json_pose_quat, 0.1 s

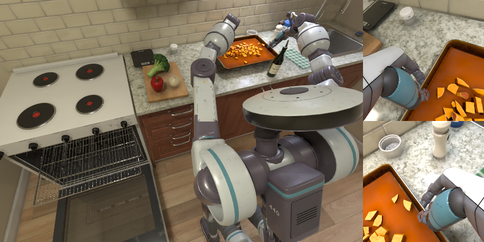R 927 -669 987, 17 61 -78, 57 -70 -43, 1, tips 22 54 151, 29 82 155, 5 69 155. L 952 -234 983, 0 -34 -94, -56 -78 28, 0, tips 23 -57 150, 29 -83 155, 5 -68 155. Camera -22 365 1633, 58 -20 -79, -32 -95 1
{"right": {"position": [0.927, -0.669, 0.987], "rotation": [0.285, -0.906, -0.260, -0.174], "gripper": 0.001, "thumb": [0.022, 0.054, 0.151], "index": [0.029, 0.082, 0.155], "middle": [0.005, 0.069, 0.155]}, "left": {"position": [0.952, -0.234, 0.983], "rotation": [0.164, 0.941, -0.291, 0.050], "gripper": 0.000, "thumb": [0.023, -0.057, 0.150], "index": [0.029, -0.083, 0.155], "middle": [0.005, -0.068, 0.155]}}

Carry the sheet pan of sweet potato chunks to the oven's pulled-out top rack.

{"right": {"position": [0.927, -0.660, 1.003], "rotation": [0.290, -0.901, -0.271, -0.176], "gripper": 0.000, "thumb": [0.022, 0.062, 0.148], "index": [0.029, 0.070, 0.152], "middle": [0.006, 0.060, 0.151]}, "left": {"position": [0.945, -0.238, 0.998], "rotation": [0.167, 0.939, -0.296, 0.050], "thumb": [0.023, -0.062, 0.148], "index": [0.030, -0.071, 0.152], "middle": [0.006, -0.060, 0.151]}}
